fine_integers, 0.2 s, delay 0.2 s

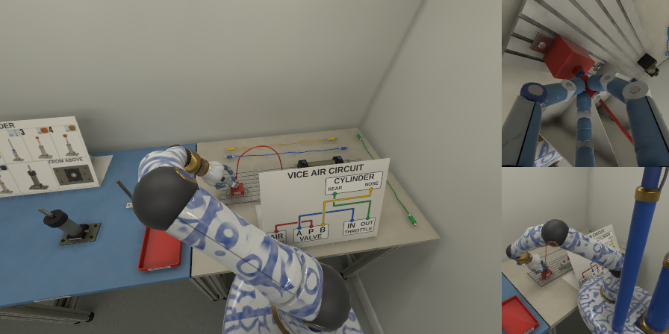R 481 143 93, 8 -63 -77, 13 -76 64, 7, tips 0 -9 144, 12 5 145, -11 4 145. Base. Head -8 50. Camera 16 141 735, 64 -9 -77, -14 -99 0
48056,14345,9312,24430,1970,356,663,0,-929,14395,1171,462,14493,-1123,440,14461,0,0,0,-1403,8714

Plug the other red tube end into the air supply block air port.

48169,13640,10787,29074,2341,157,2869,0,-2112,14652,1989,1188,14703,-1958,1173,14682,9,-6,0,-1397,8697
